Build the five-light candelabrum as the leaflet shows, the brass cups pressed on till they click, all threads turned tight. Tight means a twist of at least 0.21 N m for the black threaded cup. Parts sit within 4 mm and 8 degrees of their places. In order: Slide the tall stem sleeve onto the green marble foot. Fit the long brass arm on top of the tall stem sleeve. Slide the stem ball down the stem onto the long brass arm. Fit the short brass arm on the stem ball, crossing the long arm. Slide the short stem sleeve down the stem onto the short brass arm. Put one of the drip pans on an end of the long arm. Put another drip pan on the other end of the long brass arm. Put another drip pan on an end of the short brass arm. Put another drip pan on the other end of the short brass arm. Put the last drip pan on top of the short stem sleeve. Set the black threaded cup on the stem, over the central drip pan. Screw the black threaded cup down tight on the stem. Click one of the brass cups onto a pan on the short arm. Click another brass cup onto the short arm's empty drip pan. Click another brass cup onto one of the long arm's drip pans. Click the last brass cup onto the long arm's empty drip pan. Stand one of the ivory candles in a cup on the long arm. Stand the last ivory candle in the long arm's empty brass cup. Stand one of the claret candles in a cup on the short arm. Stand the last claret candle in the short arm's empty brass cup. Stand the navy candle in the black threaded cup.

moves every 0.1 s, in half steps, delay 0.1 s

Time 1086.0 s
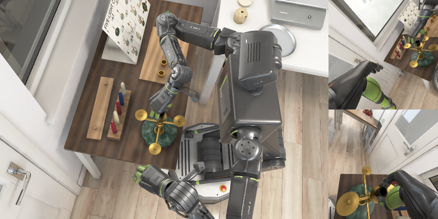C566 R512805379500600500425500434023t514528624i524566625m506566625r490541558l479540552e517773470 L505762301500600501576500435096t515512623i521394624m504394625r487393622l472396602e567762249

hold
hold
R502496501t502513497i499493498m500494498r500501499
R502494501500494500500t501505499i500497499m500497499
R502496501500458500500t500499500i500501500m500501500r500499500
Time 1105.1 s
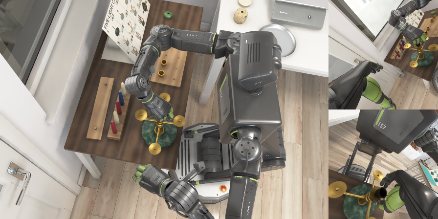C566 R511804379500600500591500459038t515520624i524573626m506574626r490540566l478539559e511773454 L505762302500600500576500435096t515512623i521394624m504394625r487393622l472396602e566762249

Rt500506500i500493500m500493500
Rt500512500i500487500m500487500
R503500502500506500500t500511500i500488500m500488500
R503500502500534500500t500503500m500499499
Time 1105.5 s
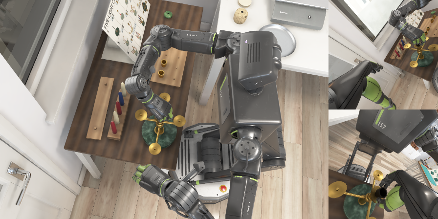C566 R511804379500600500591500458027t515525624i524567626m506567626r490540566l478539559e511773454 L505762301500600501576500435096t515512623i521394624m504394625r487393622l472396602e566762249

R502502504499566502500t501506498i499497499m500496498e517498557
R502502504499582502500t503517495i498494497m499491496r500500498l501501498
R500500503499584502500t504526491i498489495m499486494r500500497
R502500501498584499500t504527490i498487495m499485493r500500497l501501497
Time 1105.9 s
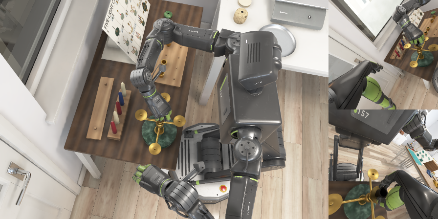C566 R512805379499600500567501426023t514527624i524563626m506566626r490540565l478539559e514773465 L505762301500600501576500435096t515512623i521394624m504394625r487393622l472396602e566762249

R502498501498584499500t504526491r500500497
R502498501499584502500t504525491m500485494r500500497l500500498
R502498501499578502500r500500497l500500498
R503498502497548500500r500500497l500500498
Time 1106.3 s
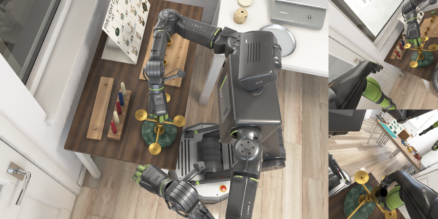C566 R512805379500600501510501400021t514528624i524563625m506566625r490540561l479540556e519771475 L505762301500600501576500435096t515512623i521394624m504394625r487393622l472396602e566762249

hold
R500498503t506525491r500501497l500501498
hold
R502498504500506500500t506527490i497487495m498484493l500501498
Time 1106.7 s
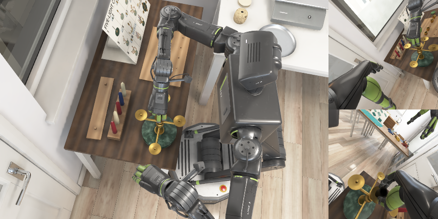C566 R512805379500600500489500401021t514528624i525563625m507566626r490541558l478541553e520770478 L505762301500600501576500435096t515512623i521394624m504394625r487393622l472396602e566762249

R503498502500528500500t506529489i497486495m498483493r500501499
R502498501500550500500i497485495
R502498501500560500500r499502499
R500498503500562500500
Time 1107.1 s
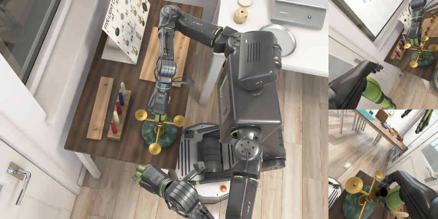C566 R512805379500600500464500407021t514528624i524563625m505566625r490542556l478541551e520769477 L505762301500600501576500435096t515512623i521394624m504394625r487393622l472396602e566762249

R500498503500562500500
R500498503499558502500e481486469
R500496503499538502500 Le500500500
hold
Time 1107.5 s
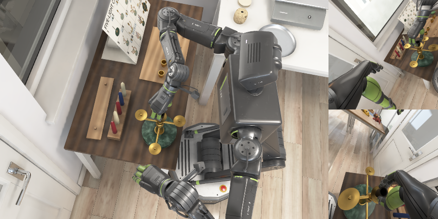C566 R512805379499600500429499429021t513529624i524563625m505566625r490543556l478542551e517767472 L505762301500600501576500435096t515512623i521394624m504394625r487393622l472396602e566763249

hold
hold
Rt506522493i497489496m500487495
R502492504t502508498i499496499m500495498
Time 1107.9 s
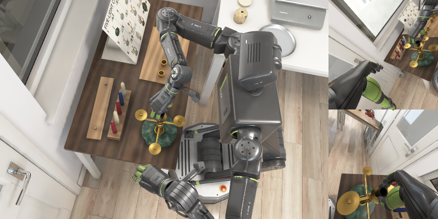C566 R512805379499600500427499431021t513528624i524563625m505566626r490543556l478542551e517766472 L505762301500600501576500435096t515512623i521394624m504394625r487393622l472396602e566762249

R502484504t500499500i500501500m500501500
R502478504t500497500i500503500m500503500
R503480502t500495500i500504500m500504500
Rt501489500i500512499m500511499r500498504l500499501
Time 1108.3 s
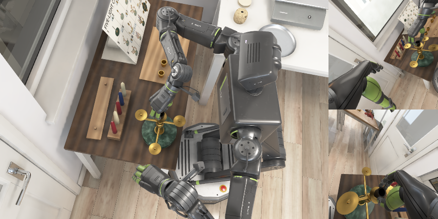C566 R512802379499600500427499432028t513525624i525568626m505569626r490543556l478542551e516765472 L505762301500600501576500435096t515512623i521394624m504394625r487393622l472396602e566762249

Rt502491500i499512499m501508499r500499504l501498505
Ri499507500m501504500r500498507l500499504
R502500501t501502500i499497500m501497500
R502508501r500501503l500500502
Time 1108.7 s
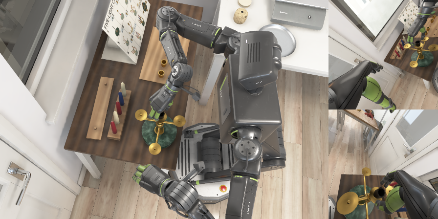C566 R512802379499600500427500432044t515517624i524577625m506576625r490540563l478540555e516765471 L505762301500600501576500435096t515512623i521394624m504394625r487393622l472396602e566762249

R502516501500494500500r500500502l501500503
R503512502501460498500r500500502l501500502
R503504502501424498500l500500502
R502500504500410500500r500500501l500500501e520494534
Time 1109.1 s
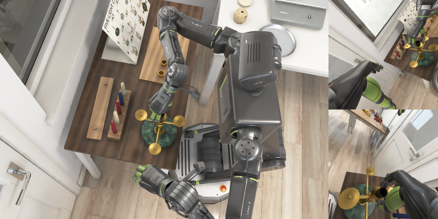C566 R512805379500600501450501413039t515520624i524573625m506574625r490541565l478540558e519767476 L505762301500600501576500435096t515512623i521394624m504394625r487393622l472396602e566762249

R502498504499412502500
R500496503500412500500l501499501
R500498503500410500500
R502498501498426499500
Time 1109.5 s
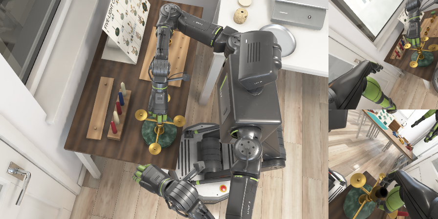C566 R512805379500600501514501401038t515520624i524573625m506574625r490541566l479539559e519768475 L505762301500600501576500435096t515512623i521394624m504394625r487393622l472396602e566762249

R502498501498460499500
R503498502
hold
hold
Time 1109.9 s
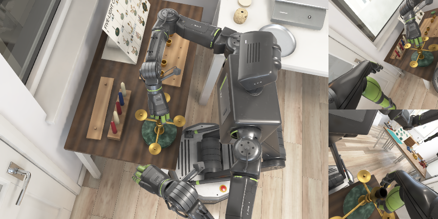C566 R512804379500600500532500405038t515520624i524573625m506574625r490541566l479539559e518769473 L505762301500600501576500435096t515512623i521394624m504394625r487393622l472396602e566762249

hold
Rt500504500i500496500m500495500
R499500502499504502500t500511500i500489500m500488500
R500500503499524502500t500511500i500489500m500488500
R503500502500546500500t500510500i500496500m500495500
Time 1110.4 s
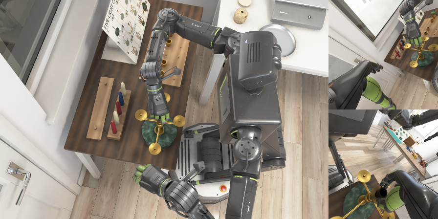C566 R511805379500600500528500404025t515526624i524566625m507566626r490541566l479539559e518769475 L505762301500600501576500435096t515512623i521394624m504394625r487393622l472396602e566762249

R503498502500554500500t501504499i500499499m500496498
R503500502500556500500t504516495i499493498m499490496r500500498l500500498
R502500501500558500500t507526490i498487496m499484493r500500497l501500497
R500498500499554502500t506526490
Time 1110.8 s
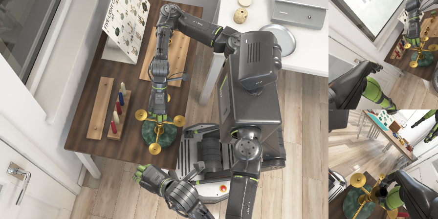C566 R512805379500600500488500401023t513528624i524564625m507567626r490541565l479539558e520766478 L505762301500600501576500435096t515512623i521394624m504394625r487393622l472396602e566762249

R499498502499534502500t507527490m499483492r500500497l501501497
Rt508529489i497489496m498482492r500500497
Rl500500498
Rr500500497l500500498
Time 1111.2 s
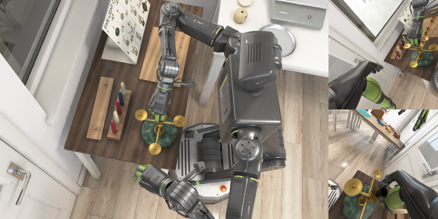C566 R512805379499600500469500405021t512528624i524563625m507566626r490540561l479540555e520766478 L505762301500600501576500435096t515512623i521394624m504394625r487393622l472396602e566762249

R498496503500504500500
R499496502500520500500t509529489r500501497l500501498
R500496503500534500500
R500496503500528500500
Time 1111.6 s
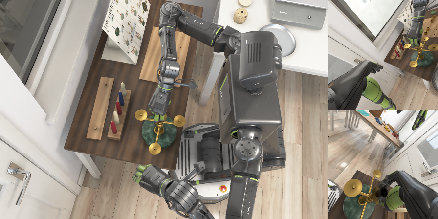C566 R512805379500600500460500408021t512528624i523563625m506566626r490541558l479540553e520765477 L505762301500600501576500435096t515512623i521394624m504394625r487393622l472396602e566762249

Rt510528489r500501498l500501499
hold
hold
R500500503e499494502
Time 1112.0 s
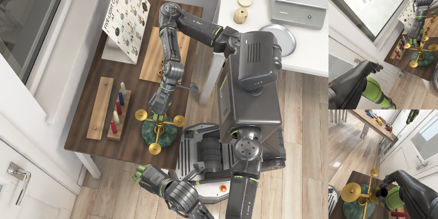C566 R512805379500600500453500412021t512528624i523563625m506567626r490542556l478541551e519765477 L505762301500600501576500435096t515512623i521394624m504394625r487393622l472396602e566762249

R502504501500504500500
R500504503500520500500
R500504503500534500500
R500504503500528500500
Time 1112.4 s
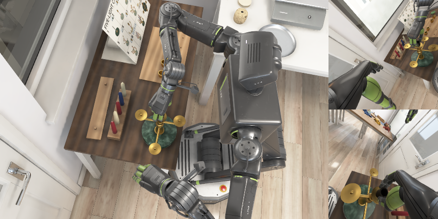C566 R512805378499600499448499415021t512528624i523563625m506566626r490542556l478541551e519764476 L505762301500600501576500435096t515512623i521394624m504394625r487393622l472396602e566763249

Rt511529489r500501500
hold
hold
R500500503t506515496i499494499m500490497
R502498504t499500500i500499500m500499500r500499500
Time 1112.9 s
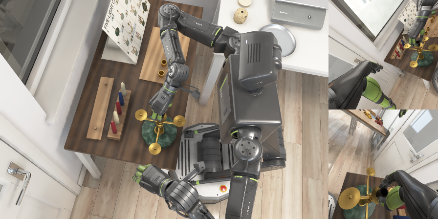C566 R512805378499600499438499421021t512528624i523562624m506566626r490543556l478541551e518764475 L505762301500600501576500435096t515512623i521394624m504394625r487393622l472396602e566763249

R502490504t500498500i500502500m500502500
R502482504t501496500i500504500m499504500
R502484504501500498500t502490500i500511500m500509499r500499502l500499501
Rt502490500i500513500r500498503l500499504
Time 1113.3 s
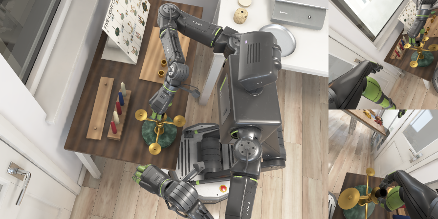C566 R512803379499600499438499422029t512524624i523566625m506570626r490542556l478541551e518763475 L505762301500600501576500435096t515512623i521394624m504394625r487393622l472396602e566763249

Rt502494500i500508500m500505499r500499506l500499503
Rm500501500r500500504l501499505
R502494501t501499500i500502500m500502500r500500502l501499504
R499474504r500500502l501499504
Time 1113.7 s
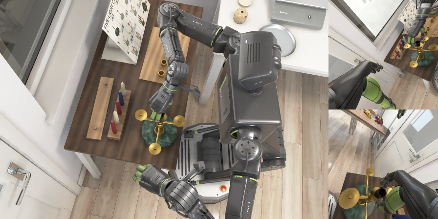C566 R512803379500600500438500422045t514516624i523577625m506577625r490540562l478540556e518762474 L505762301500600501576500434096t515512623i521394624m504394625r487393622l472396602e566763249

R495452514l500500502
R488454541500502500500r500500502
R485472568500504500500r500500502l500500501
R489506586
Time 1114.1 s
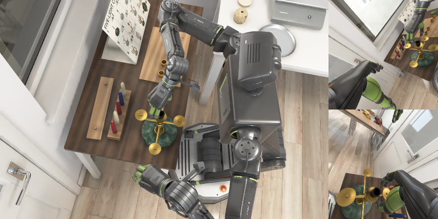C566 R510795384500600500437500422048t515516624i523578625m506579625r490540564l479539559e523759482 L505762301500600501576500435096t515512623i521394624m504394625r487393622l472396602e566763249

R494538595500502500500r500500502e573522586
R496552596500502500500
R496550596500504500500
R496552596
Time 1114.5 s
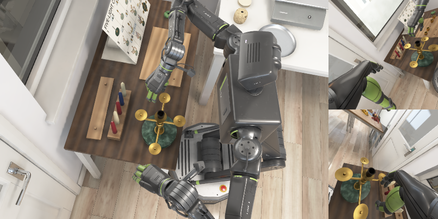C566 R508803405500600500435500424048t515516624i523578625m506579625r490540566l479539560e541764500 L505762302500600501576500435096t515512623i521394624m504394625r487393622l472396602e566763249

R496552596502502501500
R496550594502502501500
R496550594500504500500
R496550596
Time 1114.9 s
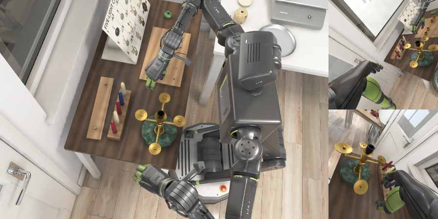C566 R507814425500600500434500425048t515516624i523578625m506579625r490540566l479539560e563767511 L505762302500600501576500435096t515512623i521394624m504394625r487393622l472396602e566763249

R499550596500502500500
R506550594500502500500
R514550592500504500500
R524550592
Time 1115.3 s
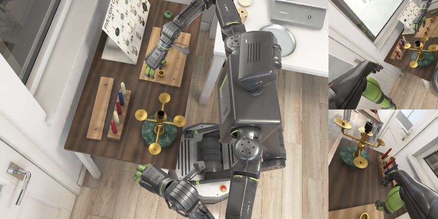C566 R507826446500600499432499427048t515516624i523578625m506579625r490540566l479539560e580764515 L505762302500600501576500435096t515512623i521394624m504394625r487393622l472396602e566763249

R532550591502502501500
R536548589502502501500
R536546583500502500500
R525544561
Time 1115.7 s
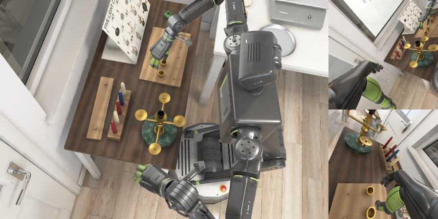C566 R513836464499600500430499428048t515516624i523578625m506579625r490540566l479539560e590760515 L505762302500600501576500435096t515512623i521394624m504394625r487393622l472396602e566763249

R514540535
R507524515503500500500
R502506504
hold
